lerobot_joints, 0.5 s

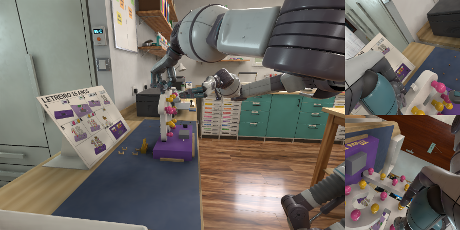R joints 87 54 -55 131 34 -38 -39, 729 -64 234, 97 9 -21, -9 100 -1, 14, tips 22 34 153, 23 82 155, 9 54 92. L joints 130 31 -85 94 74 -70 42, 821 -24 249, 1 0 -100, -91 42 -1, 0, tips 29 -54 100, 26 -59 153, 8 -55 93. Torso joints 387. Base. Camera 683 716 354, 12 -96 -27, -99 -13 0
{"right_j1.pos": 87.0, "right_j2.pos": 54.0, "right_j3.pos": -54.5, "right_j4.pos": 131.1, "right_j5.pos": 33.7, "right_j6.pos": -37.8, "right_j7.pos": -39.1, "right_grip.pos": 12, "right_thumb_x.pos": 21.5, "right_thumb_y.pos": 34.0, "right_thumb_z.pos": 153.1, "right_index_x.pos": 22.8, "right_index_y.pos": 82.2, "right_index_z.pos": 154.8, "right_middle_x.pos": 8.9, "right_middle_y.pos": 54.1, "right_middle_z.pos": 92.3, "left_j1.pos": 129.9, "left_j2.pos": 30.6, "left_j3.pos": -85.3, "left_j4.pos": 94.4, "left_j5.pos": 73.9, "left_j6.pos": -70.1, "left_j7.pos": 42.4, "left_grip.pos": 0, "left_thumb_x.pos": 29.4, "left_thumb_y.pos": -53.8, "left_thumb_z.pos": 100.0, "left_index_x.pos": 26.2, "left_index_y.pos": -58.7, "left_index_z.pos": 153.3, "left_middle_x.pos": 8.1, "left_middle_y.pos": -54.7, "left_middle_z.pos": 93.2, "t1.pos": 386.7, "forward.pos": 0.0, "left.pos": 0.0, "turn_left.pos": 0.0}

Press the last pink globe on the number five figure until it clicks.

{"right_j1.pos": 88.0, "right_j2.pos": 53.6, "right_j3.pos": -55.4, "right_j4.pos": 129.1, "right_j5.pos": 34.6, "right_j6.pos": -36.7, "right_j7.pos": -40.0, "right_grip.pos": 12, "right_thumb_x.pos": 21.7, "right_thumb_y.pos": 33.8, "right_thumb_z.pos": 153.0, "right_index_x.pos": 22.6, "right_index_y.pos": 82.2, "right_index_z.pos": 154.8, "right_middle_x.pos": 8.8, "right_middle_y.pos": 54.2, "right_middle_z.pos": 92.5, "left_j1.pos": 129.8, "left_j2.pos": 30.6, "left_j3.pos": -85.3, "left_j4.pos": 94.5, "left_j5.pos": 73.9, "left_j6.pos": -70.1, "left_j7.pos": 42.4, "left_grip.pos": 0, "left_thumb_x.pos": 29.6, "left_thumb_y.pos": -54.5, "left_thumb_z.pos": 99.2, "left_index_x.pos": 26.2, "left_index_y.pos": -59.4, "left_index_z.pos": 153.9, "left_middle_x.pos": 8.1, "left_middle_y.pos": -54.7, "left_middle_z.pos": 93.1, "t1.pos": 387.5, "forward.pos": -0.1, "left.pos": -0.1, "turn_left.pos": 0.0}
